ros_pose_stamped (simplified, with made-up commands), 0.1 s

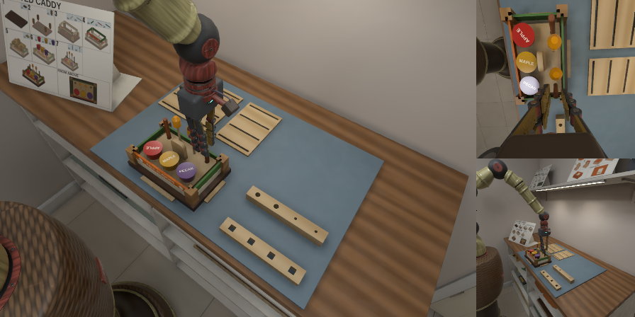R 535 121 136, 0 0 -100, 91 41 0, 24. Base. Camera 358 -326 695, 32 52 -79, 87 -49 3
pose: {position: {x: 0.5347, y: 0.1209, z: 0.1359}, orientation: {x: 0.543, y: 0.839, z: -0.001, w: 0.001}}
gripper: {position: 0.0237}
base: {forward: 0.0000, left: 0.0000, turn_left: 0.000}

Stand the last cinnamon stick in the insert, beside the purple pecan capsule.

pose: {position: {x: 0.5345, y: 0.1199, z: 0.1678}, orientation: {x: 0.544, y: 0.839, z: 0.000, w: 0.001}}
base: {forward: 0.0002, left: 0.0000, turn_left: 0.000}
